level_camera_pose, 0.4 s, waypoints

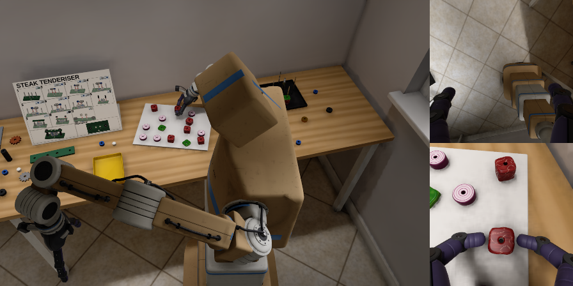R -177 1312 1303, -59 81 2, 5 1 100, 38, tips 0 -28 130, 0 27 131. L -367 915 385, 0 100 0, -2 0 100, 126, tips 0 75 146, 0 -74 147. Base. Camera 1336, 1 77 64, 100 -1 0
R456828576441581502505501600038t500500500i500500500 L408729346500600500498500600126t500500500i500500500 B500500500

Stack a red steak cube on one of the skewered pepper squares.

R456830576441581503506500600038t500501500i500499500
